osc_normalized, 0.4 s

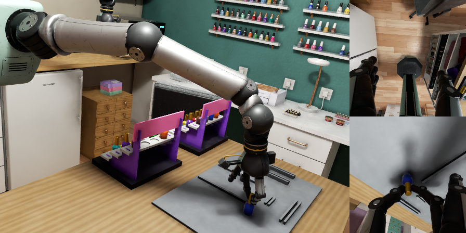R 309 -891 925, 13 -11 -99, 62 78 -1, 9, tips 0 -13 145, 23 92 138, 0 13 146, -23 92 138. L 585 79 1158, 0 0 -100, 0 -100 0, 126, tips 0 76 145, 23 -74 147, 0 -74 147, -23 -74 147. Base. Camera -437 -1116 1397, 77 54 -34, 61 -78 14

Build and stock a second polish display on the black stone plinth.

[0.003, 0.003, 0.136, 0.000, 0.000, 0.000, 1.00, 0.000, 0.000, 0.000, 0.000, -0.015, 0.010, 0.000, 0.000, 0.000, 0.000, -0.032, 0.019, 0.000, 0.000, 0.000, 0.000, 0.000, 0.000, -1.00, 0.000, 0.000, 0.000, 0.000, 0.000, 0.000, 0.000, 0.000, 0.000, 0.000, 0.000, 0.000, 0.000, 0.000, 0.000]
